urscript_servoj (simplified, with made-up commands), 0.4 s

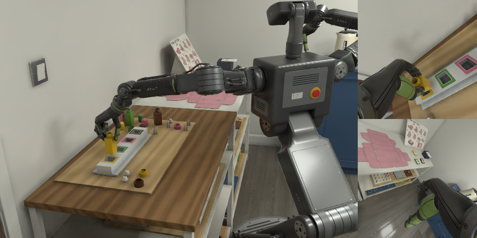R joints -1 114 33 122 -78 74 -136, 382 -305 314, 0 0 -100, 100 0 0, 96, tips 15 -12 123, 21 106 124, 4 106 125, -13 107 122, -28 104 102. L joints 68 137 -87 92 101 -41 8, 96 746 133, 0 -1 -100, -61 -79 0, 28, tips 15 -24 124, 24 -67 126, 6 -68 125, -10 -43 56, -22 -42 51. Torso joints 343. Base. Camera -1220 925 707, 88 -31 -36, -34 -94 -3
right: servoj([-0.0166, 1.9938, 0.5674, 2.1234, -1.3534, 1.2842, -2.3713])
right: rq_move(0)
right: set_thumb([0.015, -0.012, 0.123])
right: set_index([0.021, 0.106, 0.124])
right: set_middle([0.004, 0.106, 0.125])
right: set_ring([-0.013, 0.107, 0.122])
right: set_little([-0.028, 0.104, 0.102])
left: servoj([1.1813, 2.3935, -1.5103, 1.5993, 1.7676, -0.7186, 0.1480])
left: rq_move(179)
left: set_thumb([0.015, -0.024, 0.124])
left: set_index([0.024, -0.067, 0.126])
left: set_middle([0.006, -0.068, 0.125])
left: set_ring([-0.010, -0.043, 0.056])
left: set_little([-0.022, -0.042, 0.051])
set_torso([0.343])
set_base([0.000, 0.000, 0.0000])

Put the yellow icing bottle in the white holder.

left: servoj([1.1995, 2.3789, -1.5447, 1.5688, 1.7628, -0.6995, 0.1334])
left: rq_move(218)
left: set_thumb([0.016, -0.042, 0.120])
left: set_index([0.023, -0.058, 0.123])
left: set_middle([0.005, -0.060, 0.122])
left: set_ring([-0.011, -0.043, 0.055])
left: set_little([-0.021, -0.041, 0.051])
set_base([0.000, 0.000, -0.0003])
